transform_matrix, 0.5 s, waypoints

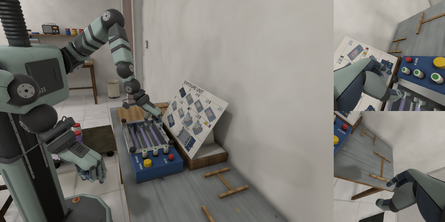R 440 -246 1012, 0 0 -100, 100 0 0, 23, tips 13 15 105, 13 64 106, 6 37 63, -8 34 55. L 521 100 989, 1 0 -100, -100 0 -1, 28, tips 13 -11 105, 13 -68 106, 5 -37 62, -8 -34 55. Base. Camera 684 -552 1376, -15 90 -42, 98 18 4
right matrix: -0.001 1.000 0.000 0.440 1.000 0.001 0.001 -0.246 0.001 0.000 -1.000 1.012; gripper: 0.023; thumb: 0.013 0.015 0.105; index: 0.013 0.064 0.106; middle: 0.006 0.037 0.063; ring: -0.008 0.034 0.055
left matrix: -0.003 -1.000 0.008 0.521 -1.000 0.003 0.001 0.100 -0.001 -0.008 -1.000 0.989; gripper: 0.028; thumb: 0.013 -0.011 0.105; index: 0.013 -0.068 0.106; middle: 0.005 -0.037 0.062; ring: -0.008 -0.034 0.055
base: 0.000 0.000 0.000

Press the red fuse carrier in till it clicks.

right matrix: 0.000 1.000 0.000 0.440 1.000 0.000 0.001 -0.247 0.001 0.000 -1.000 1.012; middle: 0.006 0.037 0.062
left matrix: 0.006 -1.000 0.004 0.514 -1.000 -0.006 0.004 0.103 -0.004 -0.004 -1.000 0.993; gripper: 0.029; middle: 0.005 -0.036 0.061
